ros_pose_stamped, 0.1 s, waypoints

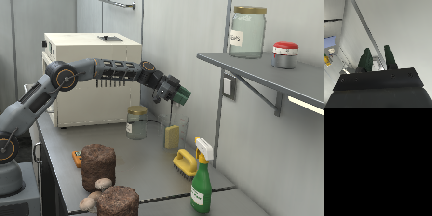R 755 3 1157, 75 -49 -45, 64 71 29, 32. Camera 62 -1427 1596, 37 88 -29, 93 -37 5
pose: {position: {x: 0.7545, y: 0.0033, z: 1.1572}, orientation: {x: 0.376, y: 0.765, z: -0.064, w: 0.518}}
gripper: {position: 0.0324}

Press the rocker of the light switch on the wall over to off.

pose: {position: {x: 0.7669, y: -0.0688, z: 1.1934}, orientation: {x: 0.274, y: 0.767, z: -0.095, w: 0.572}}
gripper: {position: 0.0014}
